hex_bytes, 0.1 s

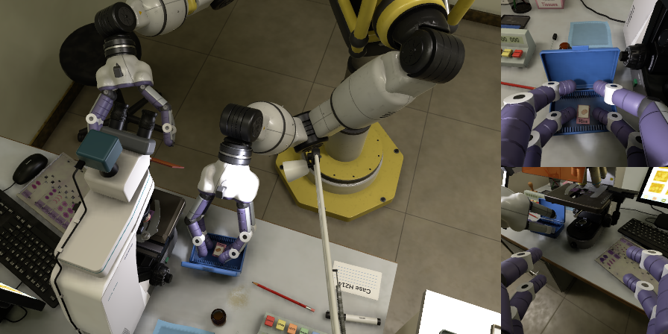R -324 1133 757, 15 53 -84, -98 0 -18, 158, tips 29 -92 235, 29 92 234, -29 92 234, -29 -92 235. L -99 1225 488, -20 67 -71, -96 0 27, 30, tips 29 28 234, 29 -28 234, -29 -29 235, -29 29 235. Camera 1274, -1 86 51, 100 1 0

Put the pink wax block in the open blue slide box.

80080080080080080036D8008008008008008008008008008008008007D47F97CD8307FF7D0D8A800800800800800800800800800800800800
